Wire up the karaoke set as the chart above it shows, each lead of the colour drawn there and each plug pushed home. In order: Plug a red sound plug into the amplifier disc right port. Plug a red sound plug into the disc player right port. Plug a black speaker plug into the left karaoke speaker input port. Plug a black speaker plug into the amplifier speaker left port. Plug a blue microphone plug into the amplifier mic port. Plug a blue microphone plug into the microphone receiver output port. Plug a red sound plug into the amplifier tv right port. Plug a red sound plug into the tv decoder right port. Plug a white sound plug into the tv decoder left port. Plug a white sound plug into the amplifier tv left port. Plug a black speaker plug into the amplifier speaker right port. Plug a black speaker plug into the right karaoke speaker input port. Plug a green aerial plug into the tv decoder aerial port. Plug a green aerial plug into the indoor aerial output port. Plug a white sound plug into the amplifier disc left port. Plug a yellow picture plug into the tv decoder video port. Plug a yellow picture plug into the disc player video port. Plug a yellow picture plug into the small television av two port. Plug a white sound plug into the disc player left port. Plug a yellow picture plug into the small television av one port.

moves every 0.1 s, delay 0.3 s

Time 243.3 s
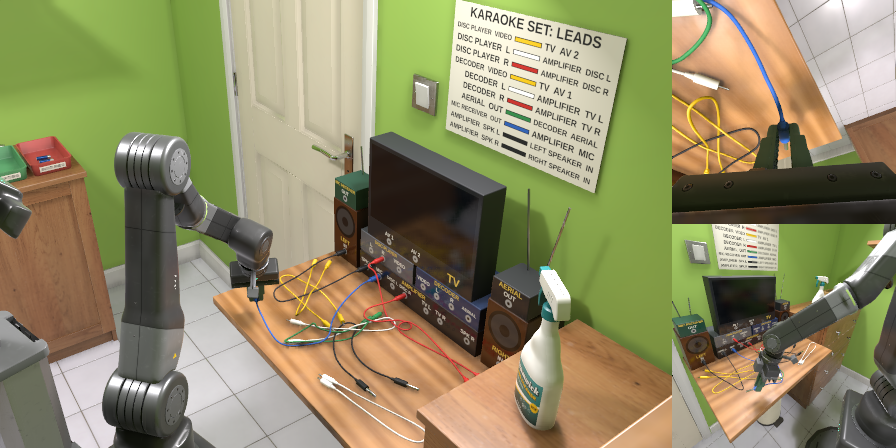C530 R447738580495593537401500488012e419616507

R521451518502526499500
R523456529503524499500
R526468539502522499500
R528479546502520499500
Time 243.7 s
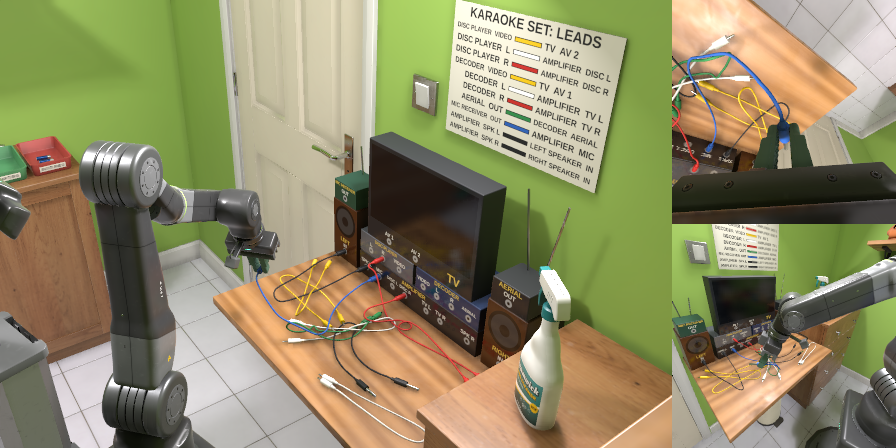C530 R454712580514591539406500535012e412611485

R529490550502517499500
R528496551502515499500
R527501551501514499500
R527503551501513498500
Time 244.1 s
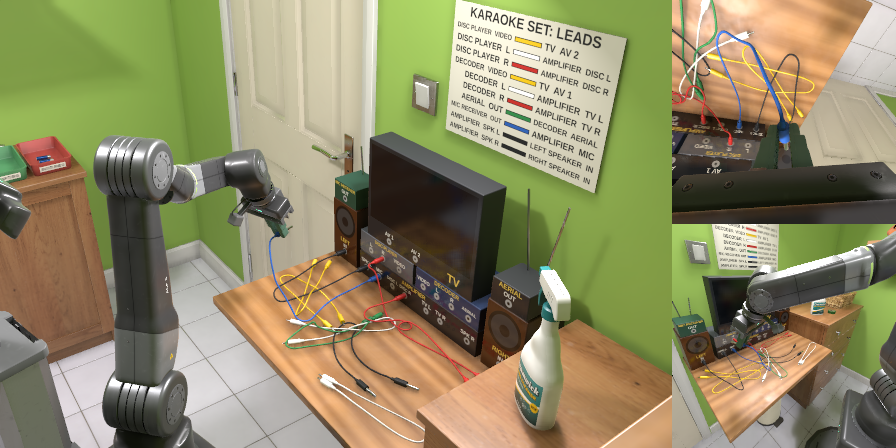C530 R465701597526590535420500559012e414613495

R527504551502512498500
R526505548502511499500
R525508538501508499500
R524509527501505499500
